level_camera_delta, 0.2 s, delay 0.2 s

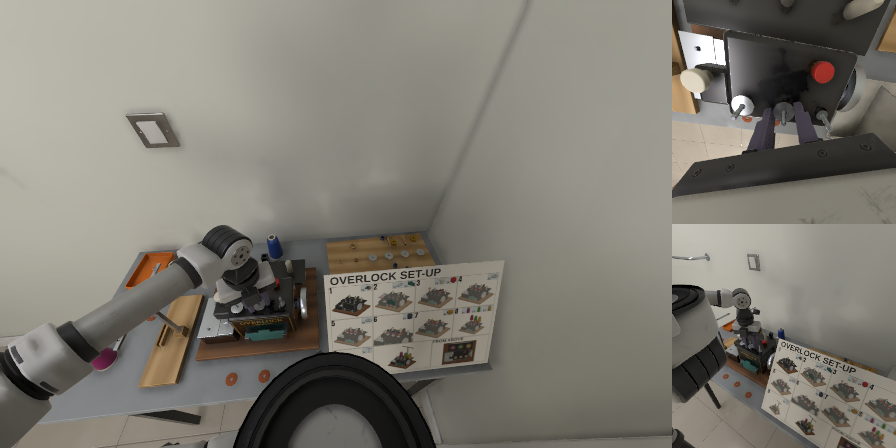R -191 552 258, 1 100 0, 89 -1 46, 28. Base. Camera 715, 0 72 69, 100 0 0

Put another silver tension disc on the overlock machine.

R500504500500500500513
